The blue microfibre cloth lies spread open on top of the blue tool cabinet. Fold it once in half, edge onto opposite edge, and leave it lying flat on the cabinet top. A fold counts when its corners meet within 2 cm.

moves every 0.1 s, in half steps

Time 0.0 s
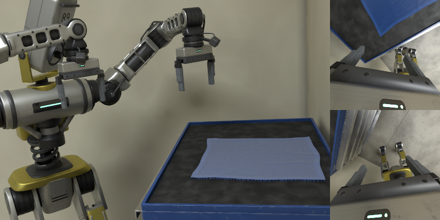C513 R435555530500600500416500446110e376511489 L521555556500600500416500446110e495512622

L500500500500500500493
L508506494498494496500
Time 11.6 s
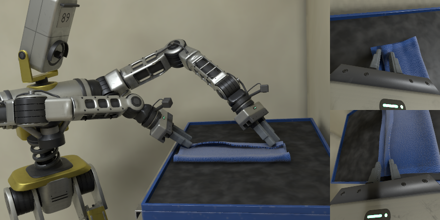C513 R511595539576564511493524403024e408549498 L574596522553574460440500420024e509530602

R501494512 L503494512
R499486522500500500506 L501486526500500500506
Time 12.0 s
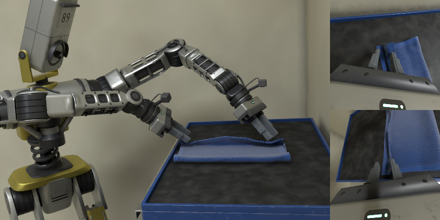C513 R511592543576564511493524403030e408547499 L573592527553574460440500420030e509529608

R466440508 L475438529
R452430496500500500504 L463430526500500500504
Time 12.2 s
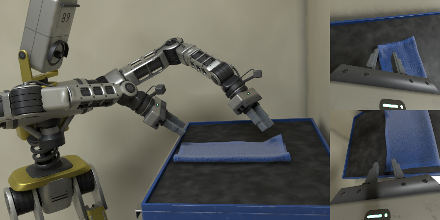C513 R506583544577564511493524403040e406543497 L570584531553574460440500420040e507528613

R435430483 L451428518
R427436475 L443434513
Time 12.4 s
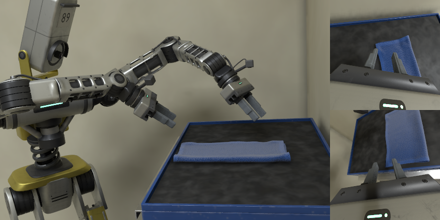C513 R498576542577563511493524403040e401538493 L564576532554574459440500420040e505527619

R433452473 L444450506
R445470476 L456470504
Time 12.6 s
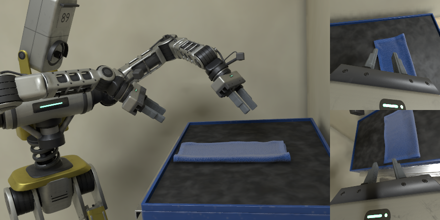C513 R491571539577563511493524403040e395534488 L558571533554574459440500420040e503525622

R469486487 L476488501
R492496494
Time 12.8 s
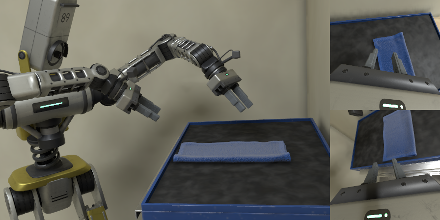C513 R489570538577563511493524403040e391533486 L556570533554574460440500420040e503525623

L500500500
hold
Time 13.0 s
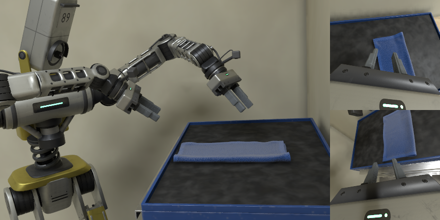C513 R489570538576564511493524403040e391533486 L556570533553574460440500420040e503525623

hold
hold
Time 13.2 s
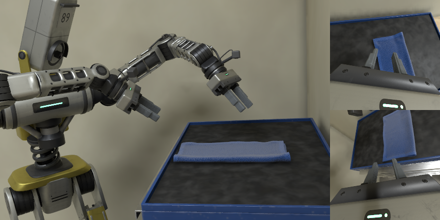C513 R489570538576564511493524403040e391533486 L556570533553574460440500420040e503525623

hold
hold
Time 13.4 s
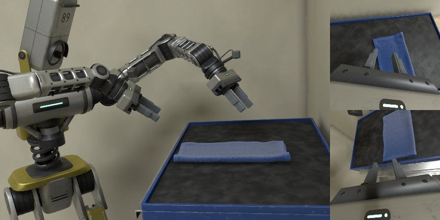C513 R489570538576564511493524403040e391533486 L556570533553574460440500420040e502525623

hold
hold
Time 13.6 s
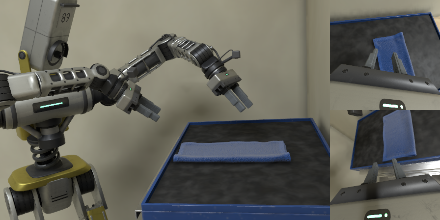C513 R489570538576564511493524403040e391533486 L556570533553574460440500420040e502525623

done
